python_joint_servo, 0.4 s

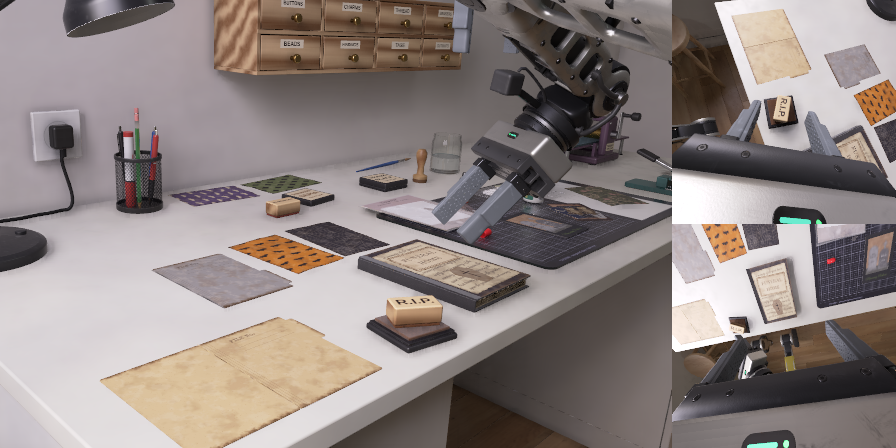R joints 122 26 -110 65 -62 98 -144, 527 -184 323, 0 0 -100, 0 -100 0, 110. L joints 104 -12 -114 84 -94 103 -30, 428 -3 138, 36 58 -73, 85 -52 0, 62. Torso joints 340. Camera 29 611 343, 66 -69 -29, -71 -70 5
right.servo_j([2.131, 0.457, -1.924, 1.143, -1.083, 1.702, -2.513])
right.gripper.move(0.110)
left.servo_j([1.809, -0.211, -1.986, 1.460, -1.646, 1.794, -0.527])
left.gripper.move(0.062)
torso.move(0.340)

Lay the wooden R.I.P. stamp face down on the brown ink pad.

left.servo_j([1.837, -0.212, -1.959, 1.458, -1.624, 1.820, -0.540])
